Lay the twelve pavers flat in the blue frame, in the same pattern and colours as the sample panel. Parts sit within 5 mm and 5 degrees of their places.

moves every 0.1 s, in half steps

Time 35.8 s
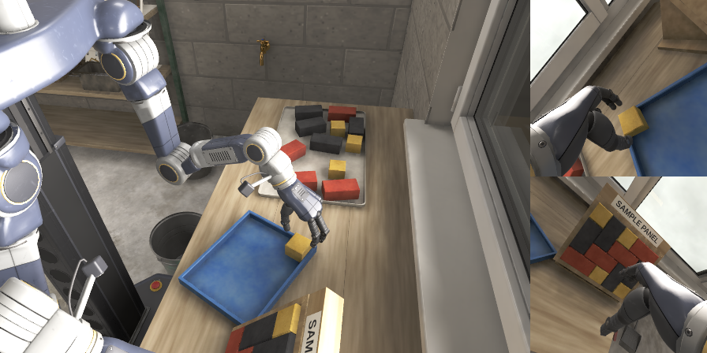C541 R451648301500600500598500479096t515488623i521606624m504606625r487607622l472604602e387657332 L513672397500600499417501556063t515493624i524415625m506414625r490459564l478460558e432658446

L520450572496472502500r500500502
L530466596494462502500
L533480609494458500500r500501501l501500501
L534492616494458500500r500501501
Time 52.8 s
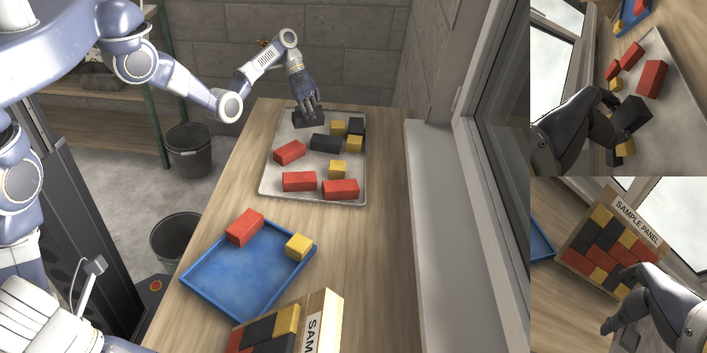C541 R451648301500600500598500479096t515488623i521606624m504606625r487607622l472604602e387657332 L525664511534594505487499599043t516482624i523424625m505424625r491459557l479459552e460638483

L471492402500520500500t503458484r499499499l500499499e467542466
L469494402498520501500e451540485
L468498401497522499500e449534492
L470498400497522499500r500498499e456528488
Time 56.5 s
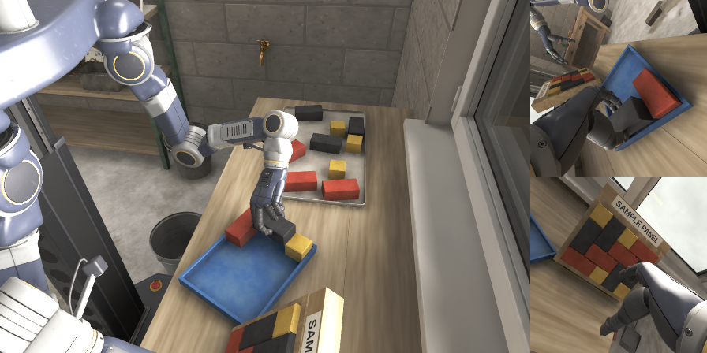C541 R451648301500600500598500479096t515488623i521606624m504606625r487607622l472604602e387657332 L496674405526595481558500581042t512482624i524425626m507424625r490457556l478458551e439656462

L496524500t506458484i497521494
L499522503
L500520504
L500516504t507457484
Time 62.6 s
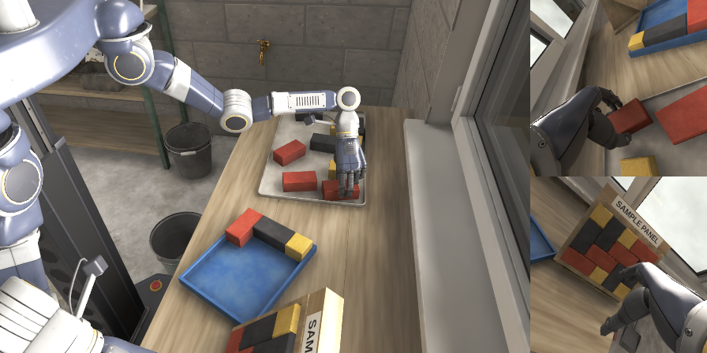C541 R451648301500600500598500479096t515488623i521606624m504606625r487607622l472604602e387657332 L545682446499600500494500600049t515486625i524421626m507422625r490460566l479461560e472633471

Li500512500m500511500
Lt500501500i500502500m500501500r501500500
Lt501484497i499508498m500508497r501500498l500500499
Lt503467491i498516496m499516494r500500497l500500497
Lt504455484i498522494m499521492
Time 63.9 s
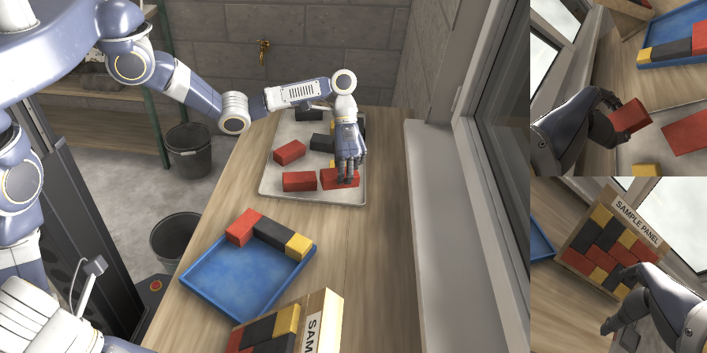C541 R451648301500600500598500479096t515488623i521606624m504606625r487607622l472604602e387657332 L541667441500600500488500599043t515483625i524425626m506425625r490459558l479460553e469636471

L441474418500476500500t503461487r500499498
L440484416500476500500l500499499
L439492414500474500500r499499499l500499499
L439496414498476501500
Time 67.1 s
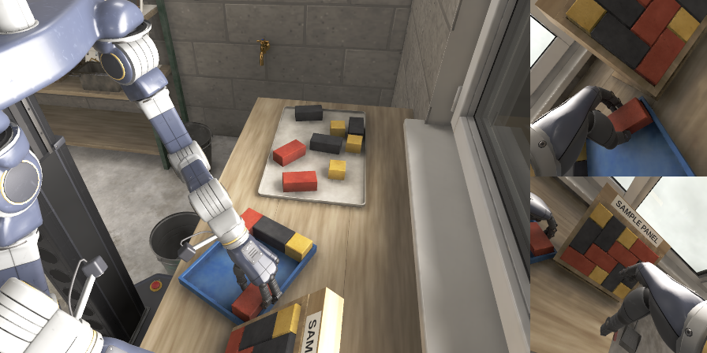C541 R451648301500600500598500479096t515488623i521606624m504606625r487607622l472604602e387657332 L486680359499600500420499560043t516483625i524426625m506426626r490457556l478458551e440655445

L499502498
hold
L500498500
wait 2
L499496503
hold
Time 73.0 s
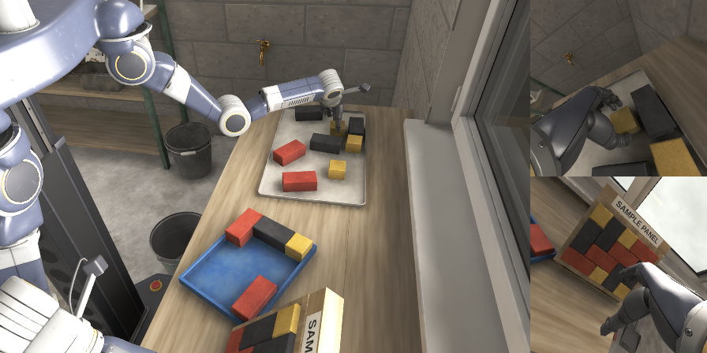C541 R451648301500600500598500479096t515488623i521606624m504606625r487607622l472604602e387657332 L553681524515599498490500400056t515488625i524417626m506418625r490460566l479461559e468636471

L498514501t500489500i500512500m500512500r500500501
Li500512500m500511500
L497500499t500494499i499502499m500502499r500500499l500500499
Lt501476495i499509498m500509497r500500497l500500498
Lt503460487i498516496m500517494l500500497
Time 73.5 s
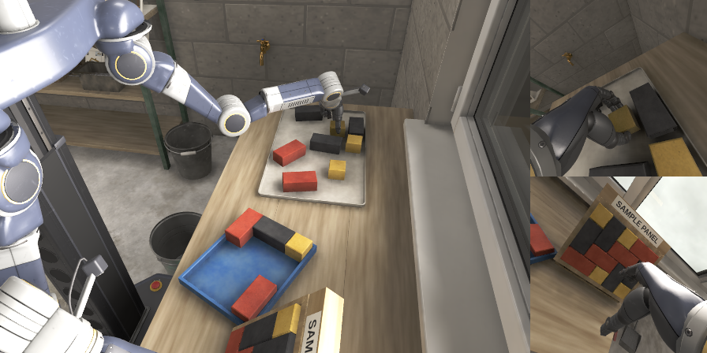C541 R451648301500600500598500479096t515488623i521606624m504606625r487607622l472604602e387657332 L553682524515599498490500400045t515483625i524424625m506424625r490460565l479461559e468637471

Lt504459485i498520495m499520493r500500497
Lt504457484i498524494m499523492r500500497l501500497
L498496501m499524492r500500497
L498478501r500500497l501499498
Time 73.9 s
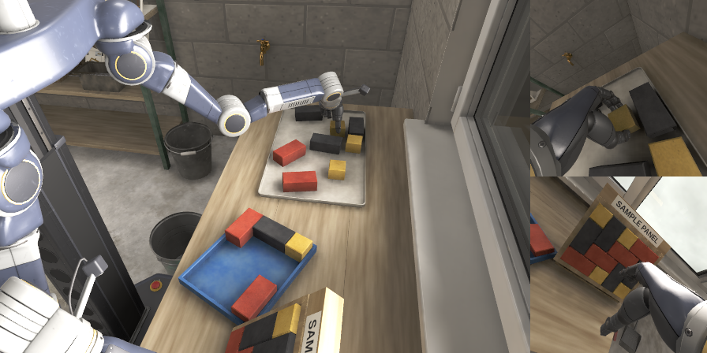C541 R451648301500600500598500479096t515488623i521606624m504606625r487607622l472604602e387657332 L553682524515599498490500400043t515482624i524424625m506424625r490460562l479461556e468637471

L497456499r500500497l500500498
L492432490502506499500
L481420475500512500500r500499497l500500498e487512499
L464434448500526500500
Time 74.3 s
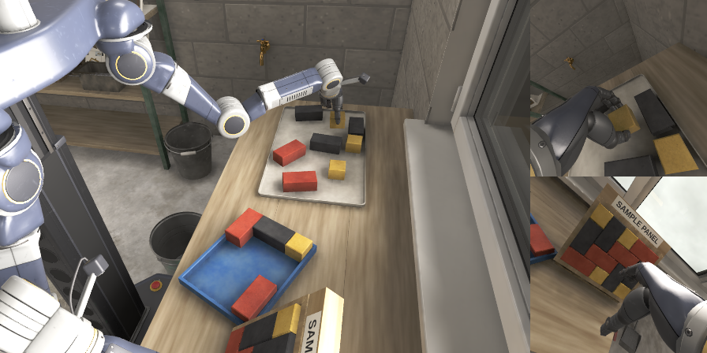C541 R451648301500600500598500479096t515488623i521606624m504606625r487607622l472604602e387657332 L551669521515599498486500401043t515482625i524424625m506424625r490460559l479460553e467638471

L445458423500540500500
L435478410500546500500t504457483r499499499l500499499
L434488406500546500500
L431496405498546501500
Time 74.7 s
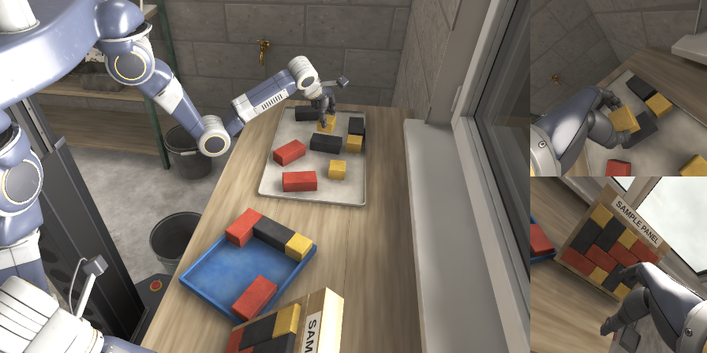C541 R451648301500600500598500479096t515488623i521606624m504606625r487607622l472604602e387657332 L538663502514599494455501411043t515482624i524424625m506424625r490459557l479459552e452650464

L431498405498546501500r500499499l500499499
L433498404500546500500
L432500402498546501500
L432500402498546501500
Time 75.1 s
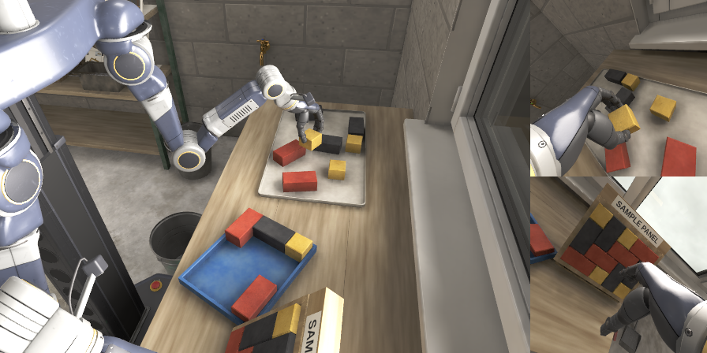C541 R451648301500600500598500479096t515488623i521606624m504606625r487607622l472604602e387657332 L523663481510599489427500432043t515482624i524424625m506424625r490458556l478458551e435657458

L433500404500546500500
L433500404500546500500
L432500402499548503500
L432500402499548503500
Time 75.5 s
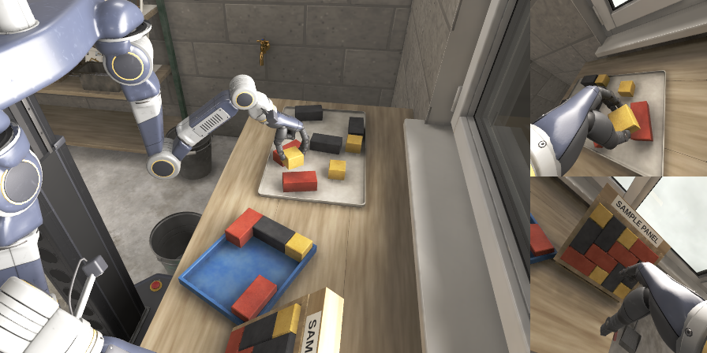C541 R451648301500600500598500479096t515488623i521606624m504606625r487607622l472604602e387657332 L508663459506599487408500462043t515482624i524424625m506424625r490458556l478458551e419659454

L433500404498546501500
L433498404498544501500
L433498404498546501500
L433500404498546501500
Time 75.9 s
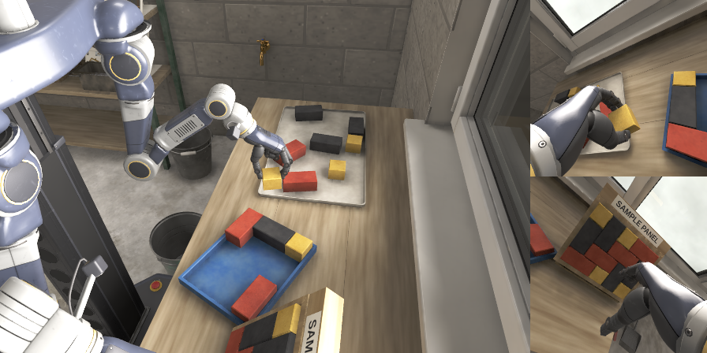C541 R451648301500600500598500479096t515488623i521606624m504606625r487607622l472604602e387657332 L494663437500599485400500496043t515482624i524424625m506424625r490458556l478458551e405659453

L433500404500546500500
L434498406500546500500
L434498406498544501500
L437500409498542501500
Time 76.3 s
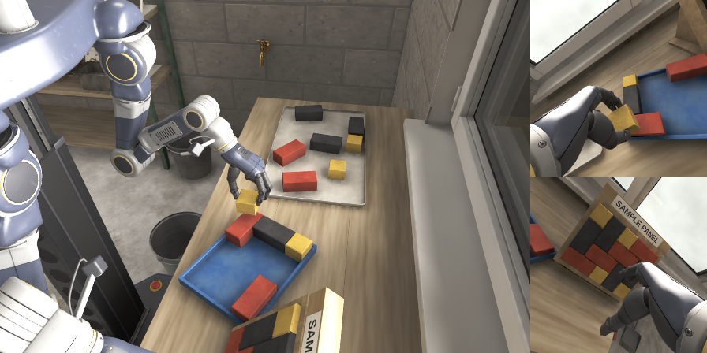C541 R451648301500600500598500479096t515488623i521606624m504606625r487607622l472604602e387657332 L479663415495599486405500531043t515482624i524424625m506424625r490458556l478458551e398657456

L440502416500540500500
L451506431500536500500
L461512447498528501500
L475516465498518501500e489496500
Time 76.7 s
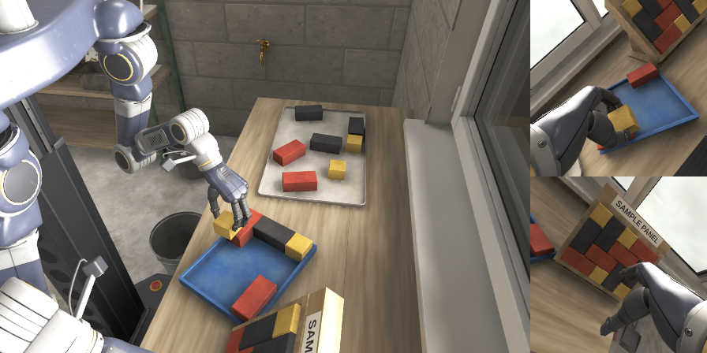C541 R451648301500600500598500479096t515488623i521606624m504606625r487607622l472604602e387657332 L468665399492599488417500555043t515482624i524424625m506424625r490458556l478458551e399657459

L484518483498512501500e486496497
L493510494e491498499
hold
hold
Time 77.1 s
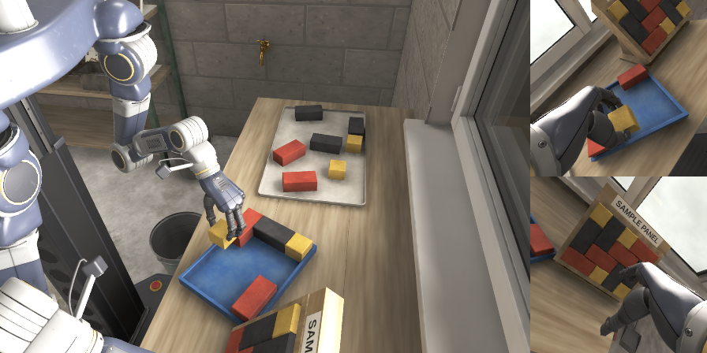C541 R451648301500600500598500479096t515488623i521606624m504606625r487607622l472604602e387657332 L466668396491599488420500560043t515482624i524424625m506424625r490458556l478458551e397657458

hold
hold
L499498503
L500498504
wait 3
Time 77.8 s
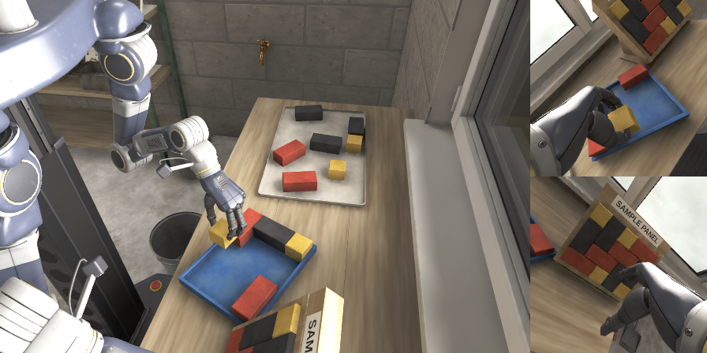C541 R451648301500600500598500479096t515488623i521606624m504606625r487607622l472604602e387657332 L466668397491599488420500560043t515482624i524424625m506424625r490458556l478458551e397656458

L498504501
L497512499
L498518501
L499520503
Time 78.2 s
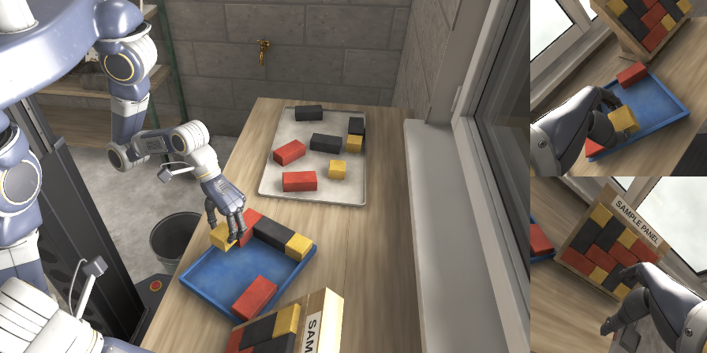C541 R451648301500600500598500479096t515488623i521606624m504606625r487607622l472604602e387657332 L466671396491599488420500560043t515482624i524424625m506424625r490458556l478458551e395656459

L500522500
L502524499
L502524499
L498524501
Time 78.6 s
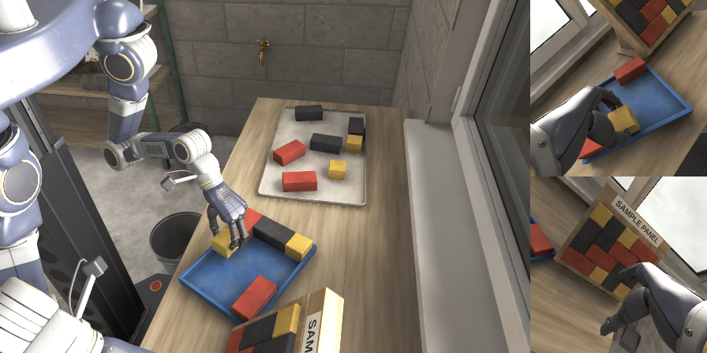C541 R451648301500600500598500479096t515488623i521606624m504606625r487607622l472604602e387657332 L467677396491599488420500560043t515482624i524424625m506424625r490458556l478458551e392655459

L498522505
L497518508
L497512508
L498506505
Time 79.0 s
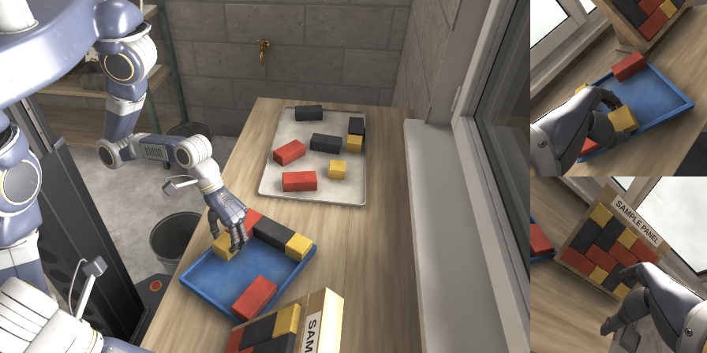C541 R451648301500600500598500479096t515488623i521606624m504606625r487607622l472604602e387657332 L466681397491599488420500560043t515482624i524424625m506424625r490458556l478458551e389654459

hold
hold
L499498503
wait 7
Lt502468491i498516497m499517495r500499500
Lt500490499i499505500m500505499r500499500
Lt500501500i500499500m500499500r500501500
L499500503t500502500i500498500m500498500r500501500
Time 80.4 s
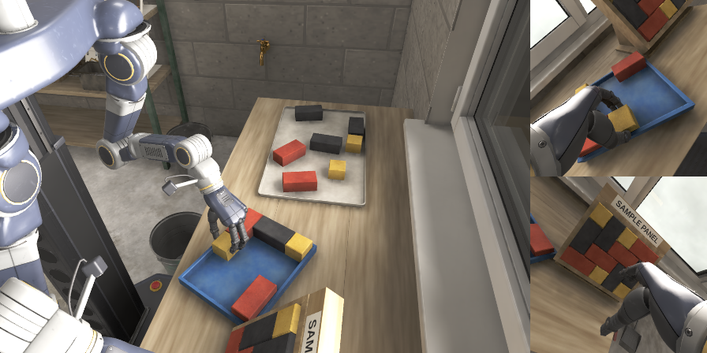C541 R451648301500600500598500479096t515488623i521606624m504606625r487607622l472604602e387657332 L466681397491599488420500560046t515484625i524423626m506423626r490458556l478458551e389654459

Lt500503500i500497500m500497500
Lt500504500i500496500m500496500
Lt500506500i500494500m500494500r500502503l500501501
Lt500503500i500497500m500497500r500501506l501502505
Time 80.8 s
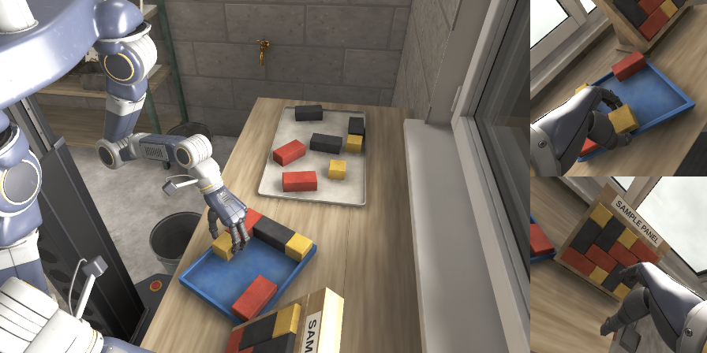C541 R451648301500600500598500479096t515488623i521606624m504606625r487607622l472604602e387657332 L466681397491599488420500560056t515489625i524417626m506417626r490459558l478459552e389654459

L498494501t500504500i500497500m500497500r500501505l500501504
L498480501t500511500i500490500m500490500l500501503
L500462506t500518500i500482500m500482500r500500502l501502503
L508446525502498499500t500520498i499482499m500479499r500500502
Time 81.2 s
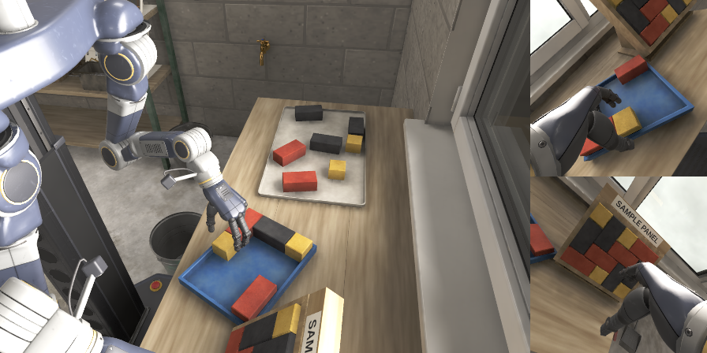C541 R451648301500600500598500479096t515488623i521606624m504606625r487607622l472604602e387657332 L467676398491599488420500560077t515499625i524407626m506408626r490460562l478461556e390654459

L518442549502494499500m500486499r500500502l501501503
L533454582502490499500i500494498r500500502
L543472606502486499500m500498500r500500502
L546486615504486499500r500500502l500499501
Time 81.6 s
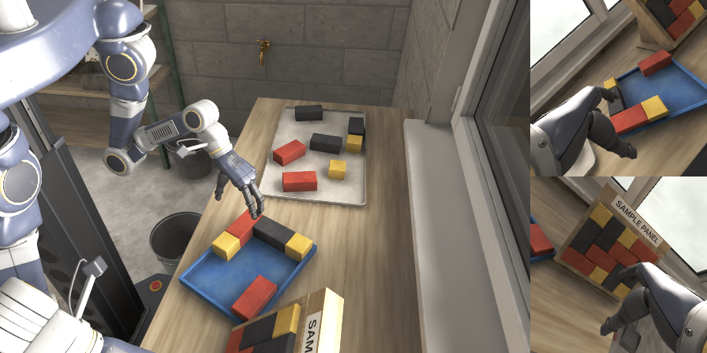C541 R451648301500600500598500479096t515488623i521606624m504606625r487607622l472604602e387657332 L473667414493599489415500553096t515512623i524395624m506394625r490460565l479462559e394656455

L546494615504486499500
L547498615504486498500
L547500617504486498500
L547500617504486498500
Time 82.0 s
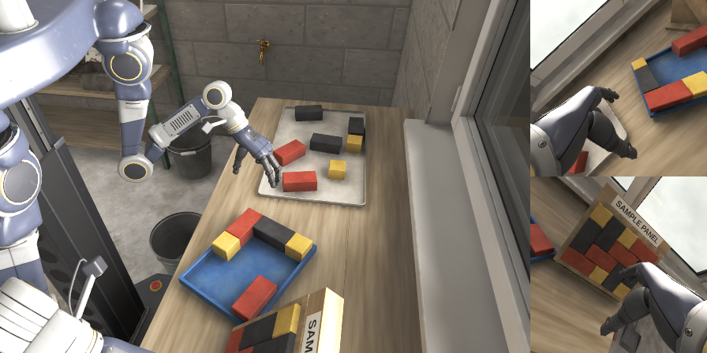C541 R451648301500600500598500479096t515488623i521606624m504606625r487607622l472604602e387657332 L486666444495599491410499543096t515512623i524394624m506394625r490460566l479461559e402658450

L547500617504486498500
L547500615504486498500
L547498615504486498500
L547498615504486498500
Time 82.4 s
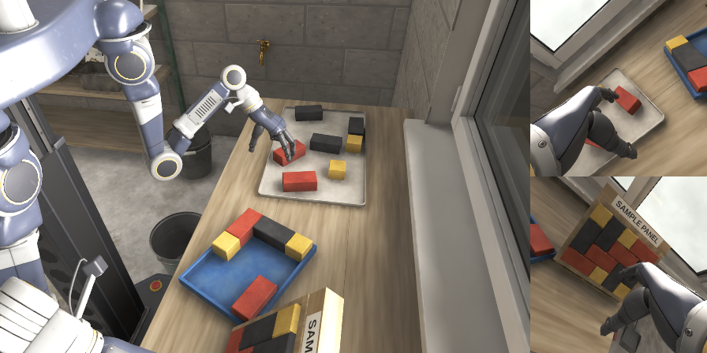C541 R451648301500600500598500479096t515488623i521606624m504606625r487607622l472604602e387657332 L495666466496600492406499534096t515512623i524394624m506394625r490460566l479461559e419659453

L547500615504486498500
L547500615504486498500
L547498615504486498500
L547498615506486498500
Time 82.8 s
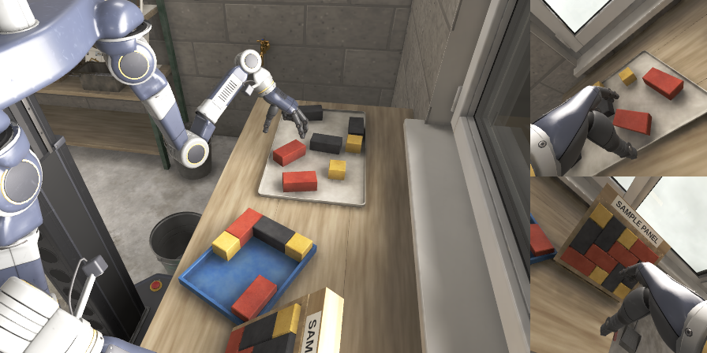C541 R451648301500600500598500479096t515488623i521606624m504606625r487607622l472604602e387657332 L507666495498600494403499523096t515512623i524394624m506394625r490460566l479461559e436656461

L547498615506486498500
L546498615504486499500e553468561
L548500614504486499500
L547500615506486498500
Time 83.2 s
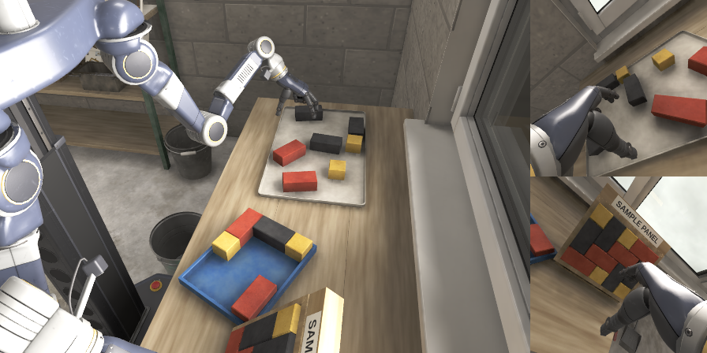C541 R451648301500600500598500479096t515488623i521606624m504606625r487607622l472604602e387657332 L518666521499600496401500513096t515512623i524394624m506394625r490460566l479461559e449649475

L548498612506486498500
L546500609506486498500
L542506599506486498500
L533516582504488500500
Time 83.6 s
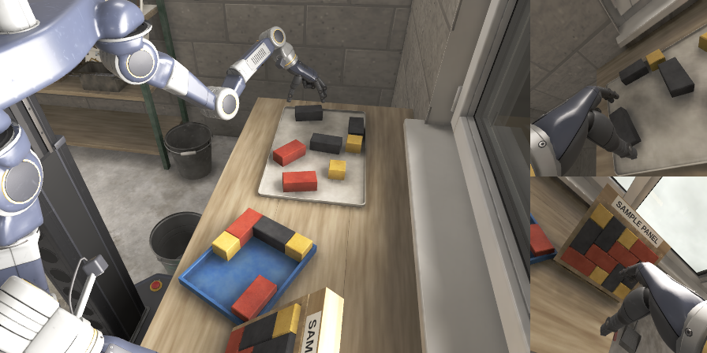C541 R451648301500600500598500479096t515488623i521606624m504606625r487607622l472604602e387657332 L527667543500600498400500504096t515512623i524394624m506394625r490460566l479461559e458636489

L524524559504490500500
L514528535
L506526515
L501514502502498499500
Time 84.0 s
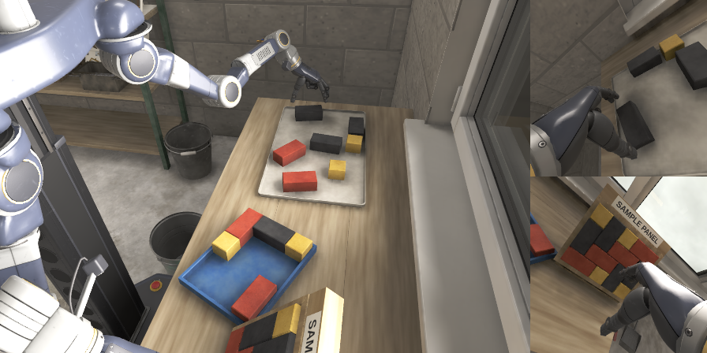C541 R451648301500600500598500479096t515488623i521606624m504606625r487607622l472604602e387657332 L530673552499600499400499499096t515512623i524394624m506394625r490460566l479461559e460630494

hold
hold
hold
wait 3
L499496496
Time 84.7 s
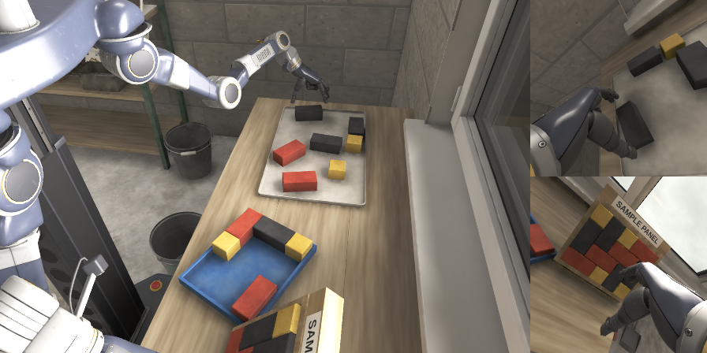C541 R451648301500600500598500479096t515488623i521606624m504606625r487607622l472604602e387657332 L530673552499600500400499499096t515512623i524394624m506394625r490460566l479461559e460631494

hold
hold
hold
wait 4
L497508499
